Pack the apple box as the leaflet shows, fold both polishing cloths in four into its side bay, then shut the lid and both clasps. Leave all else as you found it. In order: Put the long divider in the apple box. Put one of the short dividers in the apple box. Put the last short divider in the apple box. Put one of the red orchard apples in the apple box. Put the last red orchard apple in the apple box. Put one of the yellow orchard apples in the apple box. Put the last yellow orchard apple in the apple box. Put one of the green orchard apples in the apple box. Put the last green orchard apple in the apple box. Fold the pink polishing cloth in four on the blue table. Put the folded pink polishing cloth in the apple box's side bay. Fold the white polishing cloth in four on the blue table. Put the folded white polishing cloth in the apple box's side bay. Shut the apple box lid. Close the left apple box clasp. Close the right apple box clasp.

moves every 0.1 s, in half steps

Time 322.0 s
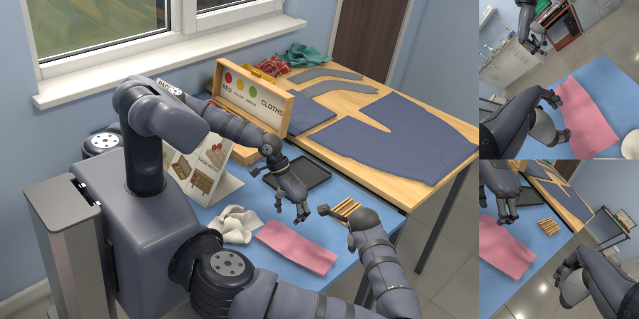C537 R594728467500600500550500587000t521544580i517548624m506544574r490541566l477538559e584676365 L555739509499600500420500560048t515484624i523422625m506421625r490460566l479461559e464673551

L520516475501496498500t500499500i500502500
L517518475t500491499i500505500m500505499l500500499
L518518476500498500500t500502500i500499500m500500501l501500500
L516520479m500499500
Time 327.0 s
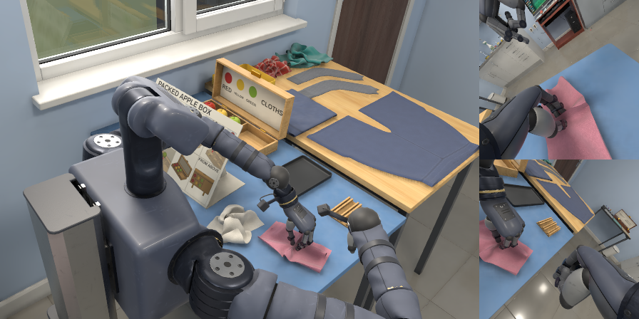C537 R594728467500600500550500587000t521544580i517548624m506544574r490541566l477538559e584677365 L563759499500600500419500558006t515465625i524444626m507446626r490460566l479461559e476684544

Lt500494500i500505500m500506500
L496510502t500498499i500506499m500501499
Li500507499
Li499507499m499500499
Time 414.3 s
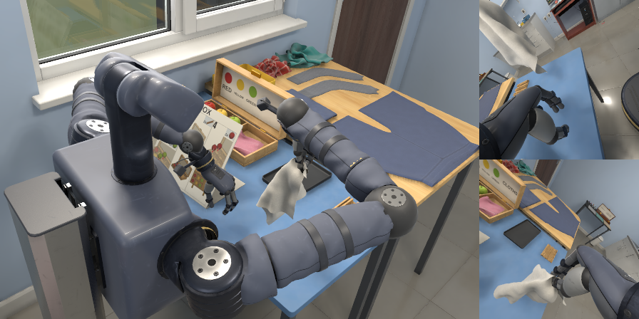C537 R555678495500600500569500573000t514535625i524548625m506549626r490543556l478542551e578637406 L502740515500600500408500540033t515477624i524429626m507429626r490460566l479461560e408665544

hold
hold
hold
hold
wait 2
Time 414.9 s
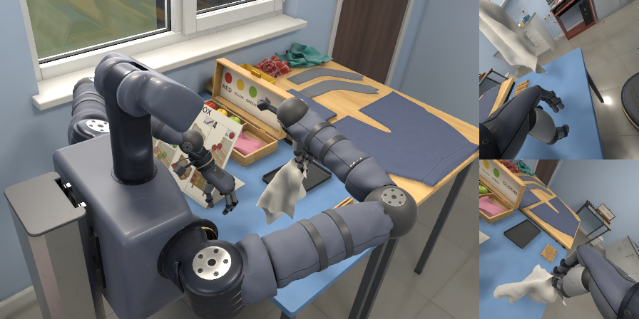C537 R555678495500600500569500573000t514535625i524548625m506549626r490543556l478542551e578637406 L502740515500600500408500540033t515477624i524429626m507429626r490460566l479461560e408665544

hold
hold
hold
hold
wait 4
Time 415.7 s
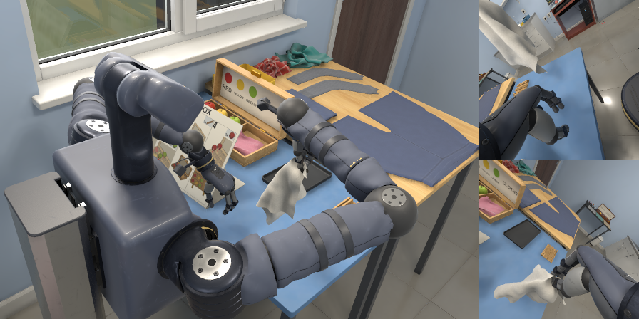C537 R555678495500600500569500573000t514535625i524548625m506549626r490543556l478542551e578637406 L502740515500600500408500540033t515477624i524429626m507429626r490460566l479461560e408665544

hold
hold
hold
hold
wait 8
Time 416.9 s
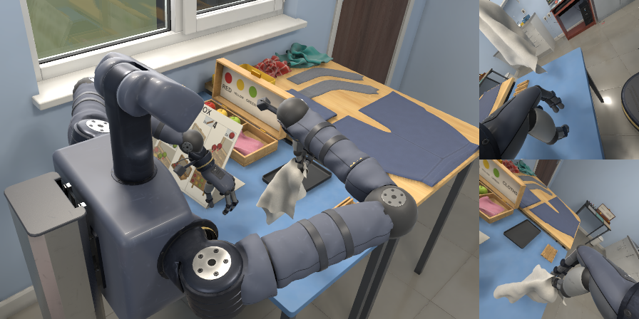C537 R555678495500600500569500573000t514535625i524548625m506549626r490543556l478542551e578637406 L502740515500600500408500540033t515477624i524429626m507429626r490460566l479461560e408665544

hold
hold
hold
hold
hold
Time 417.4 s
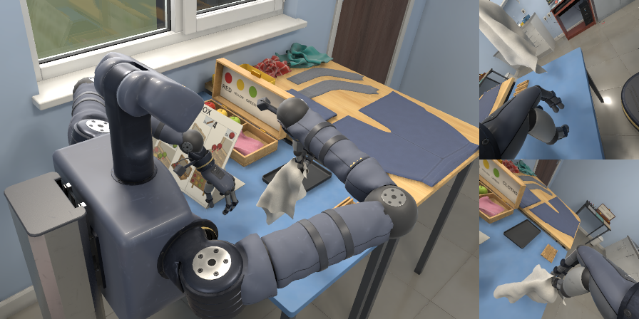C537 R555678495500600500569500573000t514535625i524548625m506549626r490543556l478542551e578637406 L502740515500600500408500540033t515477624i524429626m507429626r490460566l479461560e408665544

R485520495
R471540492
R464550490
R464548490
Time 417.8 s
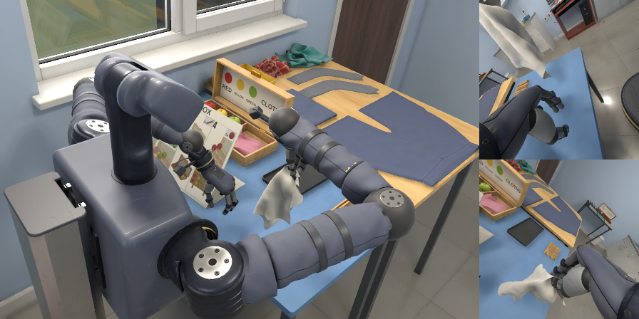C537 R550685494500600500569500573000t514535625i524548625m506549626r490543556l478542551e578640408 L502740515500600500408500540033t515477624i524429626m507429626r490460566l479461560e408665544

R464548490
R464548490
R466548493
R473546495
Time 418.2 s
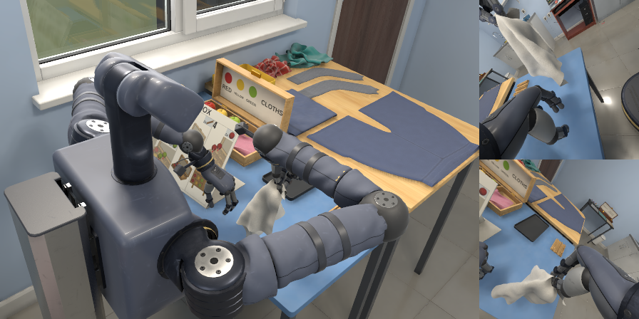C537 R543696492500600500569500573000t514535625i524548625m506549626r490543556l478542551e577644411 L502740515500600500408500540033t515477624i524429626m507429626r490460566l479461560e408665544

R489542500
R504540504
R517536509
R522536512
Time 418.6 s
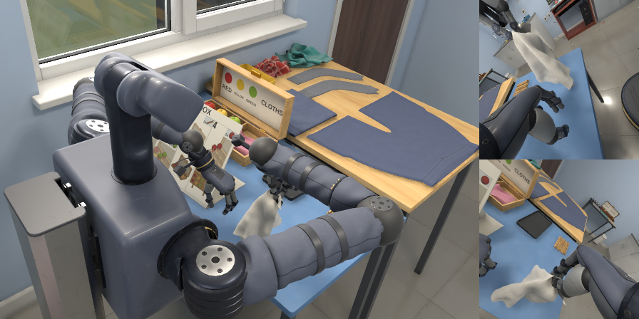C537 R542704493500600500569500573000t514535625i524548625m506549626r490543556l478542551e577649412 L502740515500600500408500540033t515477624i524429626m507429626r490460566l479461560e408665544

R523534514
R522534512
R522534512
R523534514
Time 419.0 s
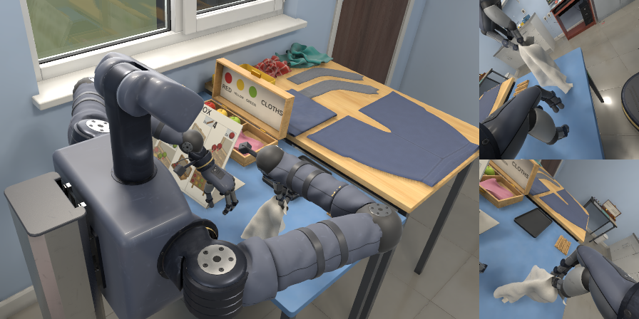C537 R547712496500600500569500573000t514535625i524548625m506549626r490543556l478542551e577653412 L502740515500600500408500540033t515477624i524429626m507429626r490460566l479461560e408665544

R525532512
R524530511
R526528511
R528526510
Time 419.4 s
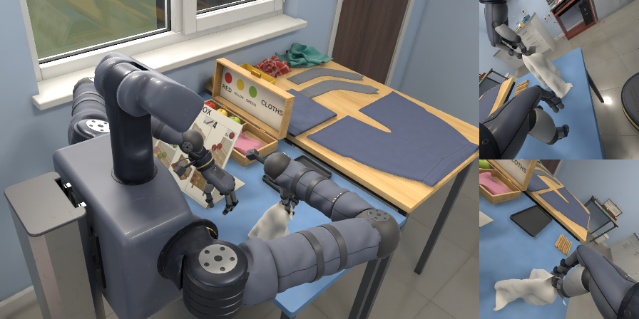C537 R553719499500600500569500573000t514535625i524548625m506549626r490543556l478542551e577657412 L502740515500600500408500540033t515477624i524429626m507429626r490460566l479461560e408665544

R529524511
R529524511
R528524510
R528524510
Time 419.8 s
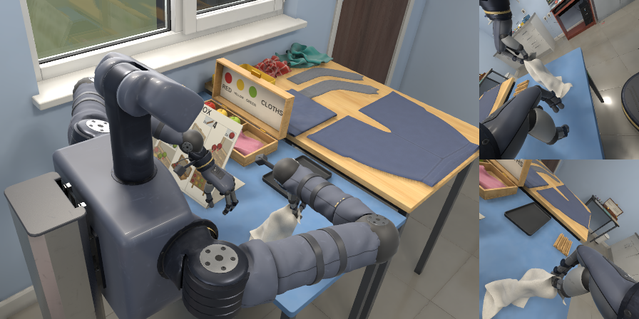C537 R559724501500600500569500573000t514535625i524548625m506549626r490543556l478542551e578660411 L502740515500600500408500540033t515477624i524429626m507429626r490460566l479461560e408665544

R528524510
R529524508
R528522504
R528522498
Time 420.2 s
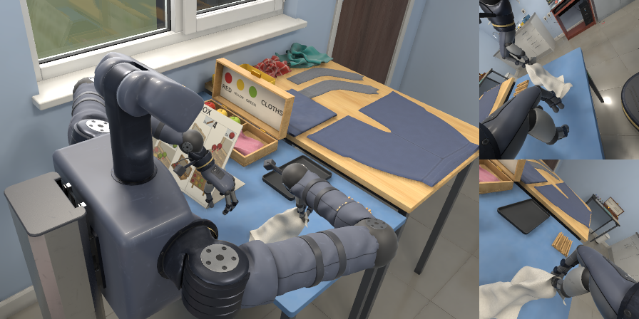C537 R565729503500600500569500573000t514535625i524548625m506549626r490543556l478542551e577662411 L502740515500600500408500540033t515477624i524429626m507429626r490460566l479461560e408665544

R529522493
R529522487
R529522484
R529522484
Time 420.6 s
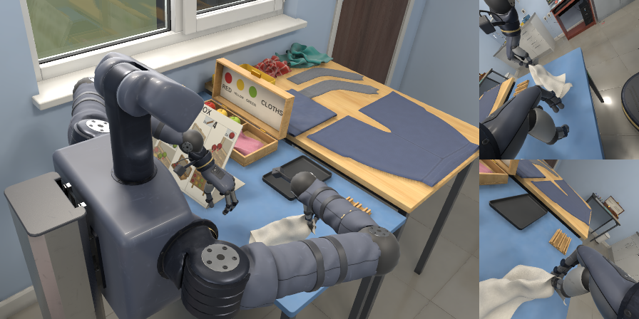C537 R571734500500600500569500573000t514535625i524548625m506549626r490543556l478542551e579664407 L502740515500600500408500540033t515477624i524429626m507429626r490460566l479461560e408665544

R529522484
R529522484
R529522484
R528520486
